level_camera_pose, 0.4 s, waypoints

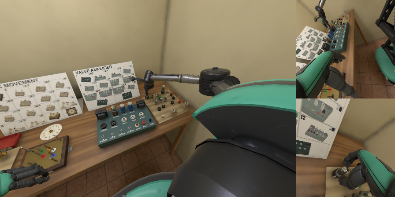R -4 502 622, 0 100 -1, 6 1 100, 37, tips 15 21 124, 24 73 125, 6 73 125, -10 40 66, -22 39 59. L -379 426 17, 0 100 0, -62 0 -79, 96, tips 15 12 123, 21 -106 124, 4 -106 125, -13 -107 122, -28 -104 102. Base. Head -37 42. Camera 589, 1 68 73, 100 -1 0
R499625406500600499506501600037t500500500i500500500m500500500r500500500l500500500 L405606254500600500438500421096t500500500i500500500m500500500r500500500l500500500 B500500500 E500500

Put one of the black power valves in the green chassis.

R499627406499600500506500600030t500505500i500494500m500494500
